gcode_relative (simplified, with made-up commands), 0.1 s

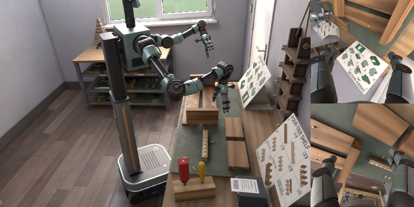R 423 -487 982, -10 0 -99, -3 -100 0, 126, tips 0 -72 146, 12 71 146, -12 71 146. L 656 32 1119, -8 -69 -72, 23 69 -68, 126, tips 0 72 146, 12 -72 147, -12 -71 147. Base. Camera -313 -1583 1784, 25 83 -51, 94 -34 -10

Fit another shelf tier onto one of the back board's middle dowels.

T1 G91 G1 X4.3 Y-6.3 Z-0.2 A0.2 B-0.2 C4.4 S125.9
